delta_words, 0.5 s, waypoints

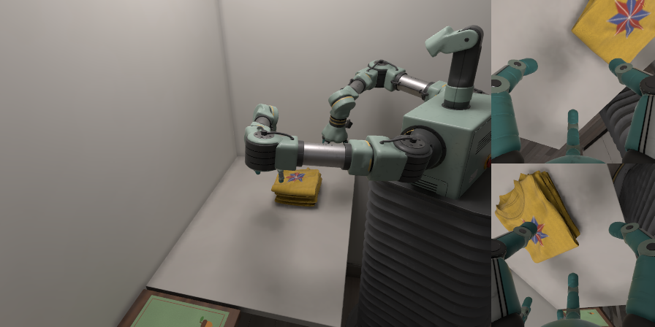R 269 655 1187, -13 98 13, 20 15 -97, 103, tips 0 -60 147, 52 30 146, -52 30 147. L 44 652 1115, 8 98 16, 63 -17 76, 103, tips 0 60 147, 51 -30 147, -51 -30 146. Base. Camera 871, -5 48 88, 100 10 0

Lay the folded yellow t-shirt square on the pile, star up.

R right 14 up 10 near 55 tipnear 2 cw 2 tipright 1 open 1t500500500i500500501m500500500 L left 21 up 8 near 130 tipnear 3 ccw 5 tipleft 1 open 1t500500500i500500500m500500500 B500500500
